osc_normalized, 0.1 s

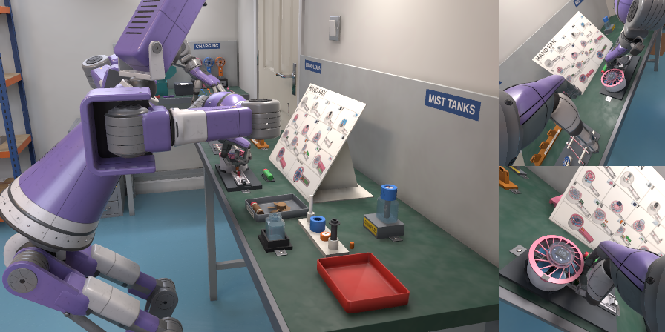R 392 155 31, 1 1 -100, 100 0 1, 0, tips 17 40 104, 20 51 105, 6 43 64, -10 42 57. L 338 400 187, 0 0 -100, -82 57 0, 96, tips 15 12 123, 21 -106 124, 4 -106 125, -13 -107 122. Base. Camera 127 -1183 480, 21 93 -31, 97 -22 -1

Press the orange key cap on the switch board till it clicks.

[0.000, -0.002, 0.010, 0.000, 0.000, 0.000, 1.00, -0.002, -0.018, 0.001, -0.005, 0.027, 0.006, 0.000, -0.002, 0.013, 0.000, -0.003, 0.009, 0.000, 0.000, 0.000, 0.000, 0.000, 0.000, -1.00, 0.000, 0.000, 0.000, 0.000, 0.000, 0.000, 0.000, 0.000, 0.000, 0.000, 0.000, 0.000, 0.000, 0.000, 0.000]
